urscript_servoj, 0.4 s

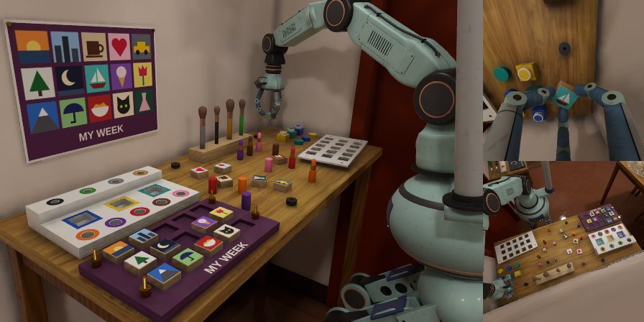R joints 25 45 58 5 67 10, 571 -268 91, 1 0 -100, 80 -60 1, 36, tips 0 -23 146, 25 14 146, -23 13 146. Torso joints 192. Base. Camera -97 951 370, 51 -79 -33, -83 -55 4
servoj([0.4320, 0.7910, 1.0067, 0.0867, 1.1681, 0.1801])
rq_move(191)
set_thumb([0.000, -0.023, 0.146])
set_index([0.025, 0.014, 0.146])
set_middle([-0.023, 0.013, 0.146])
set_torso([0.192])
set_base([0.000, 0.000, 0.0000])

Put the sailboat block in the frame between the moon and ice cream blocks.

servoj([0.3069, 0.5232, 1.4672, 0.0645, 0.9676, 0.4074])
rq_move(218)
set_thumb([0.000, -0.020, 0.145])
set_index([0.017, 0.011, 0.144])
set_middle([-0.017, 0.010, 0.144])
set_base([0.000, 0.000, -0.0001])
